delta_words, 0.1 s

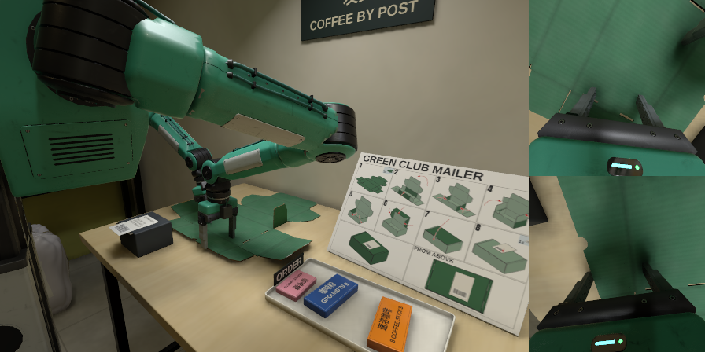R -143 417 789, -5 100 -5, 69 7 72, 93. L -181 419 968, 24 97 -10, -39 0 -92, 76. Base. Camera 436, 0 27 96, 100 1 0

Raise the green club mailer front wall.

R right 2 down 4 away 2 tipnear 3 tipleft 3 close 5 L down 7 away 1 tipaway 0 close 1 B500500500
